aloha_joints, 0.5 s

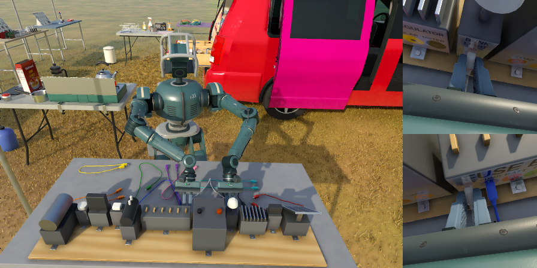R joints 96 9 -119 71 -118 61 93, 647 -78 51, 61 -18 -77, -27 -96 1, 12. L joints 92 21 -114 67 -113 36 51, 694 107 51, 65 -17 -74, -25 -97 0, 12. Torso joints 310. Base. Camera 1381 -211 894, -83 21 -52, 24 97 2
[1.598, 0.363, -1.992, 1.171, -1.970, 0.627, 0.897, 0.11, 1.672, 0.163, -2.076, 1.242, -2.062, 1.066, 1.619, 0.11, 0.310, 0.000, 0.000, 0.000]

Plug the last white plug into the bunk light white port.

[1.605, 0.403, -1.992, 1.248, -2.067, 0.616, 0.983, 0.00, 1.683, 0.176, -2.087, 1.293, -2.130, 1.078, 1.693, 0.00, 0.310, 0.001, 0.000, -0.001]
